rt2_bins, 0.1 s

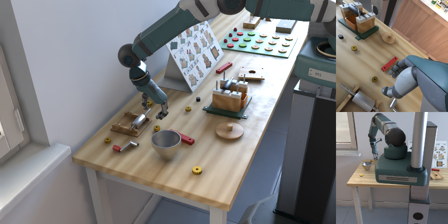R 319 -529 112, -13 -34 -93, -10 94 -33, 40, tips 15 20 124, 21 74 125, 4 74 125. Base. Camera 1256 140 849, -70 -46 -54, -52 86 -5

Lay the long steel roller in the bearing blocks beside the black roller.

0 136 129 127 130 123 145 149 128 128 128 128 128 128 128 128 128 128 128 128
